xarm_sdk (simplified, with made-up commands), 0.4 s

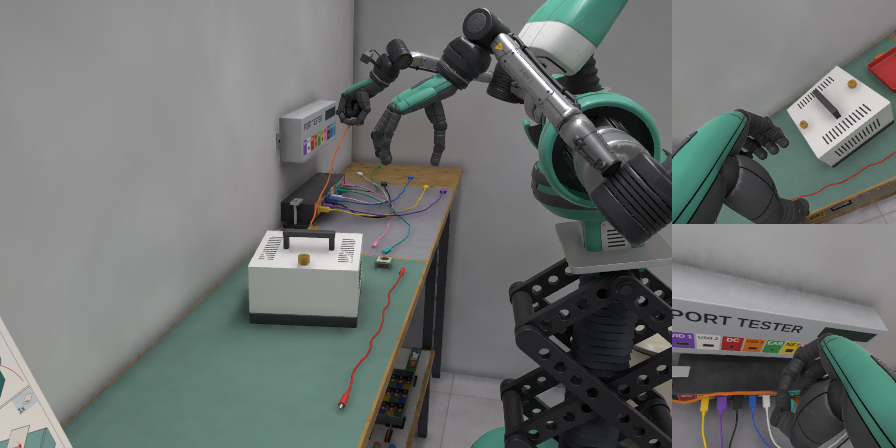R 579 -331 237, 12 20 -97, 85 -53 0, 0, tips 18 39 107, 20 52 109, 6 45 63, -10 43 56, -22 42 51. L 373 332 308, 0 0 -100, -100 0 0, 61, tips 15 -9 125, 21 -85 126, 4 -85 125, -12 -86 122, -27 -87 110. Base. Camera 299 1426 538, 17 -94 -30, -98 -18 1
right.set_servo_cartesian([579.1, -331.5, 237.0, -180.0, -13.6, 58.2])
right.set_gripper_position(0)
right.move_thumb(18.2, 39.5, 106.9)
right.move_index(20.1, 51.7, 108.9)
right.move_middle(6.3, 45.0, 62.7)
right.move_ring(-10.1, 43.4, 55.5)
right.move_little(-21.9, 41.9, 50.8)
left.set_servo_cartesian([373.1, 331.5, 307.6, 180.0, 0.0, -90.1])
left.set_gripper_position(537)
left.move_thumb(15.3, -9.2, 124.5)
left.move_index(20.9, -85.0, 125.6)
left.move_middle(4.1, -84.7, 125.3)
left.move_ring(-12.4, -85.6, 121.6)
left.move_little(-27.0, -87.1, 109.5)
base.move(0.0, 0.0, 0.0)

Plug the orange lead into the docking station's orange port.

right.set_servo_cartesian([579.1, -331.4, 237.0, -180.0, -13.6, 58.2])
right.move_thumb(18.2, 46.8, 102.3)
right.move_index(20.8, 43.5, 103.3)
right.move_middle(6.3, 45.1, 62.7)
right.move_ring(-10.2, 43.7, 55.3)
right.move_little(-21.4, 41.6, 51.4)
left.set_servo_cartesian([373.2, 331.7, 307.5, 180.0, 0.0, -90.1])
left.set_gripper_position(538)
left.move_thumb(15.4, -8.9, 124.5)
left.move_index(20.9, -84.4, 125.6)
left.move_middle(4.1, -84.4, 125.3)
left.move_ring(-12.4, -85.8, 121.6)
left.move_little(-27.0, -87.2, 109.5)
base.move(-1.8, -3.0, 0.0)
